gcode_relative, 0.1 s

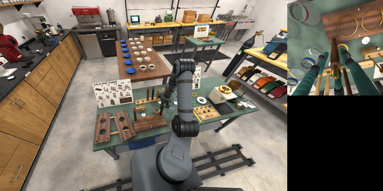R 528 -164 181, 17 0 -99, -48 87 -8, 42. Base. Camera 16 149 947, 66 -16 -73, -23 -97 0

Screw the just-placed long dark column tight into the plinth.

G91 G1 X-0.5 Y0.6 Z0.4 A0.0 B2.9 C0.0 S42.1
